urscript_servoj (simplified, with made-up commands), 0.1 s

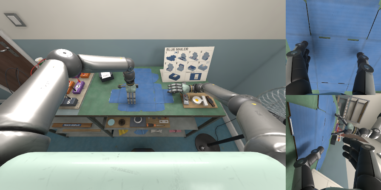R joints 59 38 -95 40 -16 82 22, 610 -221 72, 3 99 -15, -29 15 94, 51, tips 0 -35 145, 23 33 146, 0 33 146, -23 33 146. L joints 90 12 -119 72 -62 9 -28, 591 86 32, 0 0 -100, 100 0 0, 126, tips 0 76 145, 23 -74 147, 0 -74 147, -23 -74 147. Torso joints 787. Base. Head 0 54. Camera 129 -2 683, 58 0 -82, 0 -100 0
right: servoj([1.0239, 0.6688, -1.6608, 0.6958, -0.2773, 1.4322, 0.3919])
right: rq_move(152)
right: set_thumb([0.000, -0.035, 0.145])
right: set_index([0.023, 0.033, 0.146])
right: set_middle([0.000, 0.033, 0.146])
right: set_ring([-0.023, 0.033, 0.146])
left: servoj([1.5719, 0.2078, -2.0684, 1.2580, -1.0885, 0.1486, -0.4874])
left: rq_move(0)
left: set_thumb([0.000, 0.076, 0.145])
left: set_index([0.023, -0.074, 0.147])
left: set_middle([0.000, -0.074, 0.147])
left: set_ring([-0.023, -0.074, 0.147])
set_torso([0.787])
set_base([0.000, 0.000, 0.0000])
set_head([-0.0013, 0.9494])

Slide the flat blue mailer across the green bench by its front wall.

right: rq_move(153)
right: set_thumb([0.000, -0.036, 0.145])
left: servoj([1.5650, 0.2068, -2.0717, 1.2503, -1.0833, 0.1476, -0.4925])
